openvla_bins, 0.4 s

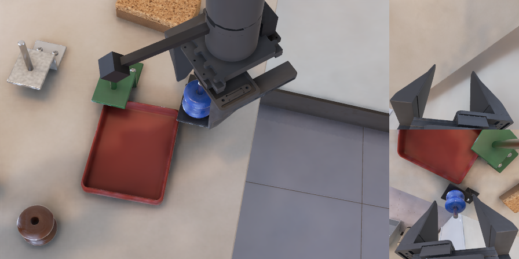R 3 -39 633, 1 43 90, -50 -78 38, 75. L -307 -516 798, -7 44 89, -42 -83 37, 75. Camera 1401, 8 -46 -88

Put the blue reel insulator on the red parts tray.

128 129 131 129 129 127 209 128 128 128 128 128 128 255
